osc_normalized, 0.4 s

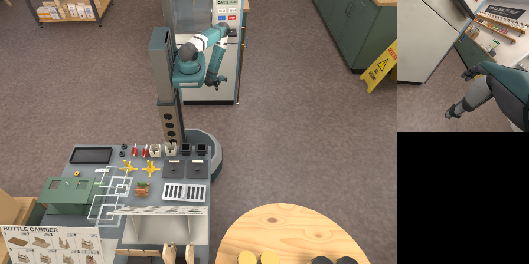R 264 302 699, 15 27 -95, 61 73 30, 88, tips 15 -5 125, 24 99 125, 6 98 125. Base. Camera 211 -1336 2067, -6 64 -76, 100 4 -5

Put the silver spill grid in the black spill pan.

[0.518, -0.220, 0.118, -0.035, 0.024, -0.337, -0.83, 0.000, 0.000, 0.000, 0.000, 0.000, 0.000, 0.000, 0.000, 0.000, 0.000, 0.000, 0.000]
